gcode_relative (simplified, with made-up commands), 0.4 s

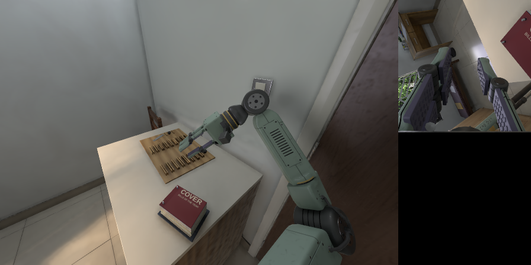R 584 122 284, -25 76 -60, 8 -60 -79, 32. Base. Camera 245 18 552, 85 17 -50, 20 -98 0

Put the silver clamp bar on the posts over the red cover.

G91 G1 X30.7 Y64.2 Z-8.9 A-15.6 B-4.8 C-1.2 S32.0
